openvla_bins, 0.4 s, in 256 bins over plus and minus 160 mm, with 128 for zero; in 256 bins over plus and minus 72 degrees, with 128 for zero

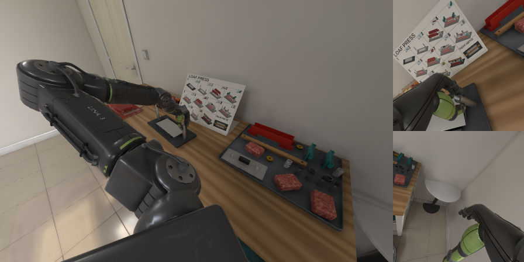R 340 272 -135, 0 80 60, 94 -20 26, 96, tips 15 -12 123, 21 106 124, 4 106 125, -13 107 122, -28 104 102. L -69 -24 700, -2 79 61, -58 49 -65, 9, tips 15 -32 124, 24 -59 125, 6 -53 124, -10 -40 64, -21 -39 58. Base. Head 71 37. Camera 500, 0 -80 -60

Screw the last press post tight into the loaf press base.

128 128 128 128 128 128 255 128 128 128 128 128 128 128 128 128 128 128 128 128 128 128 129 129 129 127 163 155 0 129 121 124 127 133 126 128 130 127 128 128 125 128 128 126 128 128 128 128 128
